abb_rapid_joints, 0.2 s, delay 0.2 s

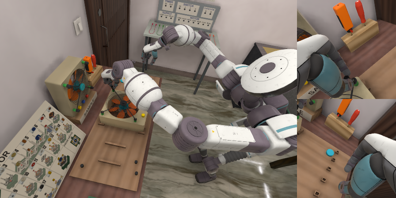R joints 152 88 -92 123 73 -87 53, 620 -490 1016, -1 -1 -100, 94 -35 0, 13, tips 22 34 153, 23 82 154, 9 54 93. L joints 134 -1 -86 59 83 -61 30, 882 -311 973, -8 -10 -99, -81 58 0, 2, tips 22 -42 152, 25 -72 155, 9 -56 78. Torso joints 264. Base. Camera 860 443 1697, -20 -64 -74, -98 17 11
T_ROB_R: MoveAbsJ [151.9,88.0,-92.3,122.6,72.7,-87.2,52.8], vmax, fine, tool0;
T_ROB_R: g_MoveTo 13.1;
T_ROB_R: Set_thumb [21.6,34.4,153.1];
T_ROB_R: Set_index [23.0,81.7,154.5];
T_ROB_R: Set_middle [8.7,54.1,92.7];
T_ROB_L: MoveAbsJ [134.3,-1.5,-85.9,59.3,83.4,-61.2,30.4], vmax, fine, tool0;
T_ROB_L: g_MoveTo 1.5;
T_ROB_L: Set_thumb [21.9,-42.0,152.2];
T_ROB_L: Set_index [24.6,-71.6,155.0];
T_ROB_L: Set_middle [8.8,-56.3,78.3];
Set_torso [263.8];
Set_base [0.0,0.0,0.0];

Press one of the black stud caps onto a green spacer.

T_ROB_R: g_MoveTo 13.5;
T_ROB_R: Set_thumb [21.8,34.4,153.2];
T_ROB_R: Set_index [22.8,81.5,154.4];
T_ROB_R: Set_middle [8.7,54.1,93.3];
T_ROB_L: MoveAbsJ [134.2,-1.4,-86.0,59.6,83.1,-60.9,30.8], vmax, fine, tool0;
T_ROB_L: g_MoveTo 0.2;
T_ROB_L: Set_thumb [23.8,-51.7,149.3];
T_ROB_L: Set_index [26.1,-61.0,151.7];
T_ROB_L: Set_middle [8.8,-56.3,78.2];
Set_base [0.0,-0.1,0.0];
